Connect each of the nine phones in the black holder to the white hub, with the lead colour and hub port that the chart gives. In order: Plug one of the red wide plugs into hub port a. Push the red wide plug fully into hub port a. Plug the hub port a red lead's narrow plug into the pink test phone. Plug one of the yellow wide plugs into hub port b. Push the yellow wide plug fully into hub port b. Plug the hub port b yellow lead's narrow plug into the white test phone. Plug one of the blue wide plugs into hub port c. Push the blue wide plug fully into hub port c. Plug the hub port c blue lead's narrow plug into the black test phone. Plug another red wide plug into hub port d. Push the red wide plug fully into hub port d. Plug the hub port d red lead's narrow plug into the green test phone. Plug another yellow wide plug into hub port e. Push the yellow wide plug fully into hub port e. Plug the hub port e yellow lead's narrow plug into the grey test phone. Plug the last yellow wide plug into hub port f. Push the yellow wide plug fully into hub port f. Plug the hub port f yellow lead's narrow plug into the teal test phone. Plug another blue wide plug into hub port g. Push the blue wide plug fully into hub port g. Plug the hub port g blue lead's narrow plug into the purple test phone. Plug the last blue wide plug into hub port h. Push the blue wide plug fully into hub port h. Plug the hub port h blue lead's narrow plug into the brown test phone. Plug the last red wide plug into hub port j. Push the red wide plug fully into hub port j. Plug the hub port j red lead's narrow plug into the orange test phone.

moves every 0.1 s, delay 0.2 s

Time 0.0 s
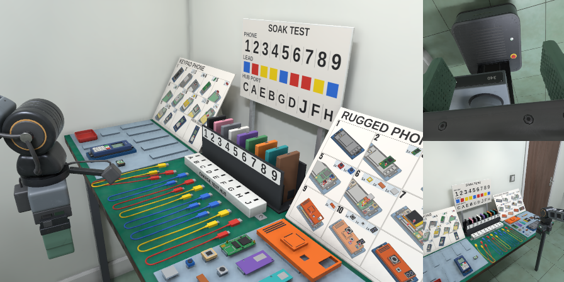C524 R435591366500600500546500411094e353526348

hold
R500499500
R500495500e500495500
R500489500e500489500
R500484500e500483500
R500480500e500480500
R500476500e500478500
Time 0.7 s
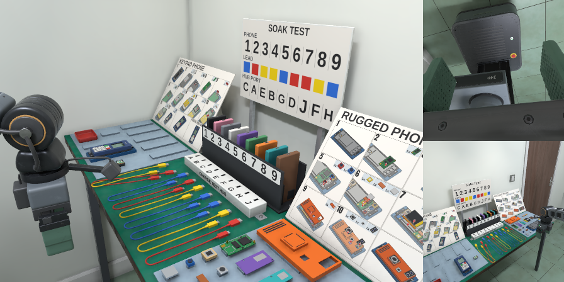C524 R435588366500600500546500411094e353522348

R500473500e499478500
R500474500e499478500
R500477500e500478500
R500479500e500478500
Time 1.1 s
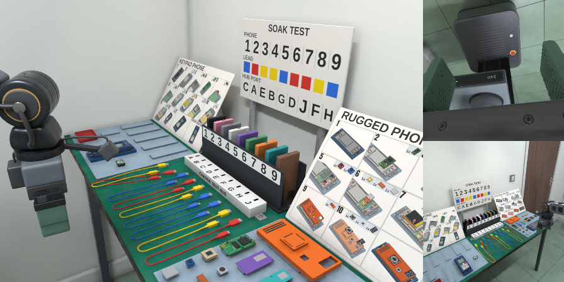C524 R435576366500600500546500411094e353513348

R500479500e500478500
R500478500e500478500
R500479500e500478500
R500479500e500479500
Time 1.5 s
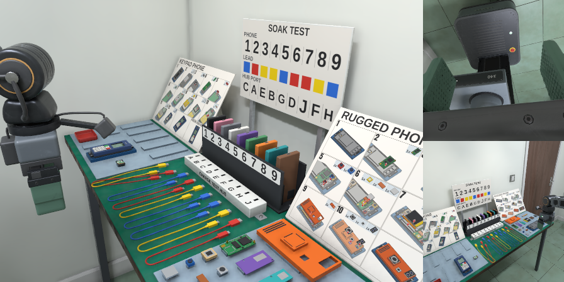C524 R435567366500600500546500411094e353503348

R500479500e500479500
R500479500e500479500
R500478500e500479500
R500480500e500479500
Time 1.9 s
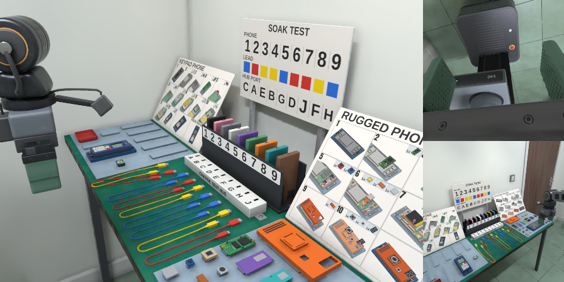C524 R435558366500600500546500411094e353494348

R500480500e500479500
R500479500e500479500
R500479500e500479500
R500479500e500479500
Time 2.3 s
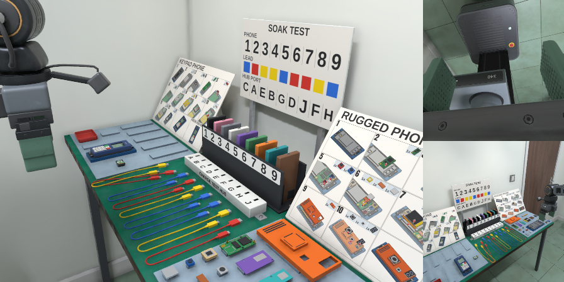C524 R435551366500600500546500411094e353486348

R500480500e500479500
R500479500e500479500
R500480500e501479500
R501483500e501479500
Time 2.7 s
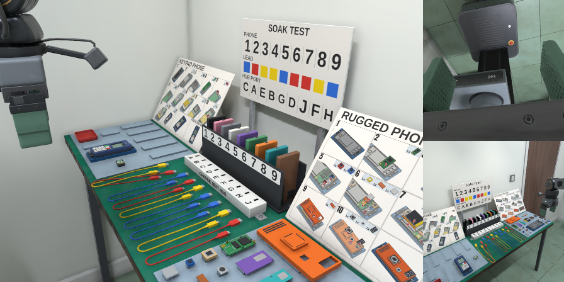C524 R434541366500600500546500411094e353477348

R500489500e501483500
R500495500
hold
hold
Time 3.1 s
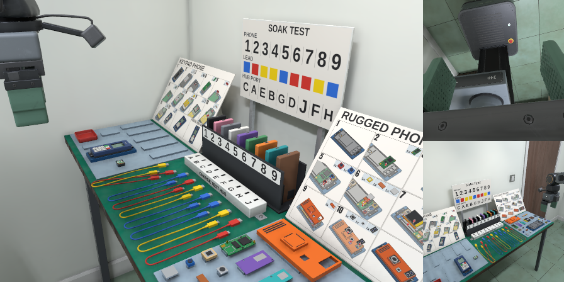C524 R435536366500600500546500411094e353470348

hold
hold
hold
B503500498
B509500493
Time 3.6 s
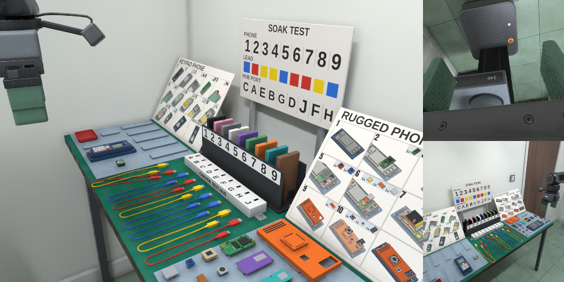C524 R435536366500600500546500411094e353470348

B517500485
B526499477
R501500499 B534499470
B542499465
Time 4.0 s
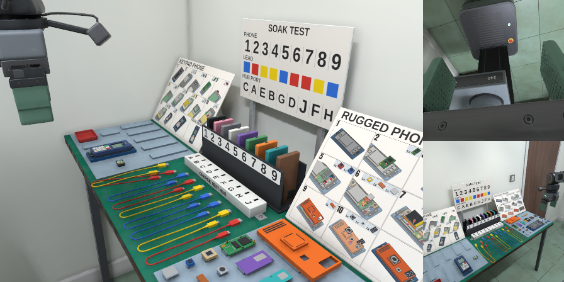C524 R440535365500600500544500410094e360470349

B548498460
B555498454
B560497450
B565497447
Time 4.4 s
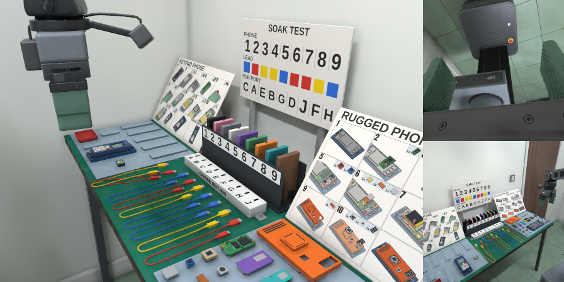C524 R459535358500600500534500406094e379470352

B568496442
B571496442
B573496440
B574496440
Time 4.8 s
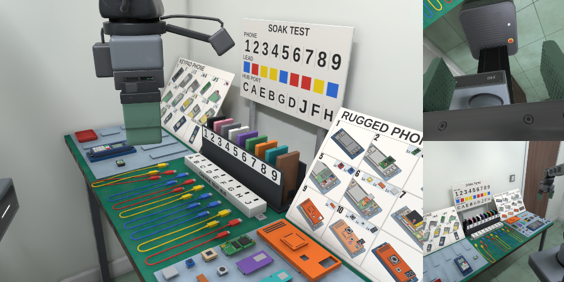C524 R489535344500600500516500401094e407470353

B573496439
B572496441
B570496443
B565496446
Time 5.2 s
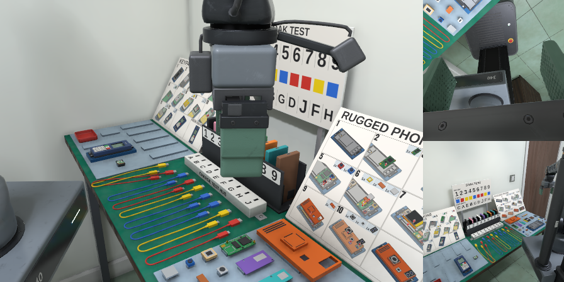C524 R514535327500600500500500400094e437470348

B561497450
B557497454
B551498459
B543498464
